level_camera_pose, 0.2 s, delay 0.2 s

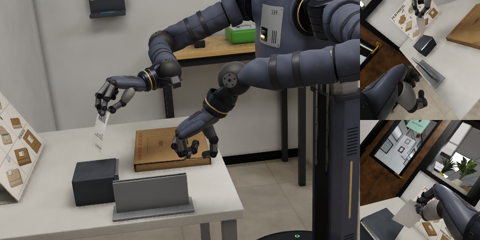R -237 406 1247, -60 72 -34, -64 -69 -33, 0, tips 14 43 123, 22 53 125, 5 53 124, -10 42 56, -22 42 51. L -2 476 1045, 2 100 -1, 98 -2 -19, 13, tips 17 -27 106, 17 -67 107, 6 -43 74, -10 -40 66, -22 -39 59. Camera 616, -3 34 94, 100 9 0
R441602562440572466436431467000t500500500i500500500m500500500r500500500l500500500 L500619511502600499598498481013t500500500i500500500m500500500r500500500l500500500

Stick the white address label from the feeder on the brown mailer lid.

R449602574452570447450429451000t502518492i498486494m500489493 L495621525504600498597496474013i500500501
